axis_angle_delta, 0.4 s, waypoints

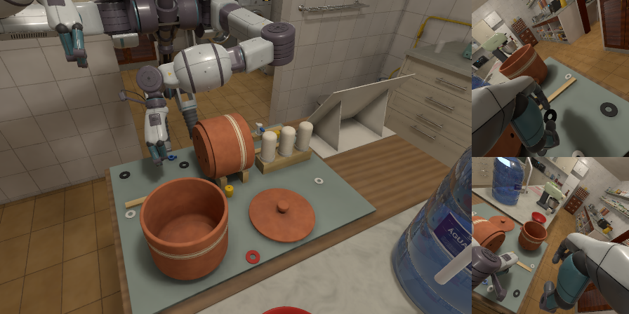R 535 -334 400, 1 0 -100, 100 0 1, 29, tips 24 24 133, 25 92 135, 9 54 93. L 608 -204 85, 0 2 -100, -99 17 1, 16, tips 24 -32 134, 26 -81 136, 9 -55 82. Base. Camera 1314 -276 656, -68 35 -64, 44 90 2

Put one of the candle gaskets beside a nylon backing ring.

right position: 0.0 0.0 0.0; gripper: 2.9; thumb: 0.0 0.0 0.0; index: 0.0 -0.1 0.0; middle: 0.0 0.0 0.0
left position: -7.1 -3.1 -3.8; rotation: -0.02 -0.02 -1.00 12.1; gripper: 1.2; thumb: 0.0 -0.1 -0.1; index: 0.1 0.5 -0.2; middle: 0.0 0.0 0.3
base: 0.0 0.0 0.0
